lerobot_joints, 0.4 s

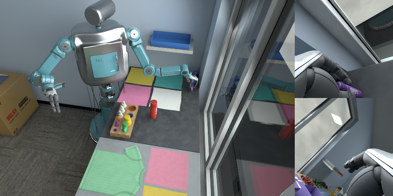R joints 14 50 2 122 26 -40 29, 558 -350 383, 74 7 -67, 66 6 74, 96, tips 15 -12 123, 21 106 124, 4 106 125. L joints 29 13 68 77 -31 -63 23, 300 696 52, 0 0 -100, 0 -100 0, 11, tips 15 -34 124, 21 -58 125, 4 -60 125. Torso joints 357. Base. Camera 1444 -196 1193, -68 28 -68, 36 93 2
{"right_j1.pos": 14.3, "right_j2.pos": 49.7, "right_j3.pos": 2.3, "right_j4.pos": 122.0, "right_j5.pos": 25.8, "right_j6.pos": -40.2, "right_j7.pos": 28.7, "right_grip.pos": 100, "right_thumb_x.pos": 15.1, "right_thumb_y.pos": -12.1, "right_thumb_z.pos": 123.1, "right_index_x.pos": 21.2, "right_index_y.pos": 105.7, "right_index_z.pos": 124.2, "right_middle_x.pos": 4.1, "right_middle_y.pos": 106.3, "right_middle_z.pos": 125.3, "left_j1.pos": 29.0, "left_j2.pos": 12.6, "left_j3.pos": 67.7, "left_j4.pos": 77.3, "left_j5.pos": -31.3, "left_j6.pos": -62.9, "left_j7.pos": 22.8, "left_grip.pos": 11, "left_thumb_x.pos": 15.3, "left_thumb_y.pos": -33.6, "left_thumb_z.pos": 124.3, "left_index_x.pos": 21.1, "left_index_y.pos": -58.3, "left_index_z.pos": 124.8, "left_middle_x.pos": 3.8, "left_middle_y.pos": -60.0, "left_middle_z.pos": 124.9, "t1.pos": 357.1, "forward.pos": 0.0, "left.pos": 0.0, "turn_left.pos": 0.0}

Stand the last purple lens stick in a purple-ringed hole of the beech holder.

{"right_j1.pos": 14.3, "right_j2.pos": 49.7, "right_j3.pos": 2.3, "right_j4.pos": 122.0, "right_j5.pos": 25.8, "right_j6.pos": -40.2, "right_j7.pos": 28.7, "right_grip.pos": 100, "right_thumb_x.pos": 15.0, "right_thumb_y.pos": -12.0, "right_thumb_z.pos": 123.1, "right_index_x.pos": 21.2, "right_index_y.pos": 105.6, "right_index_z.pos": 124.3, "right_middle_x.pos": 4.0, "right_middle_y.pos": 106.3, "right_middle_z.pos": 125.3, "left_j1.pos": 29.1, "left_j2.pos": 12.4, "left_j3.pos": 67.6, "left_j4.pos": 77.8, "left_j5.pos": -31.3, "left_j6.pos": -63.3, "left_j7.pos": 22.6, "left_grip.pos": 0, "left_thumb_x.pos": 16.4, "left_thumb_y.pos": -41.8, "left_thumb_z.pos": 122.3, "left_index_x.pos": 20.4, "left_index_y.pos": -53.8, "left_index_z.pos": 123.3, "left_middle_x.pos": 4.0, "left_middle_y.pos": -57.6, "left_middle_z.pos": 123.8, "t1.pos": 357.1, "forward.pos": -0.1, "left.pos": 0.0, "turn_left.pos": 0.0}
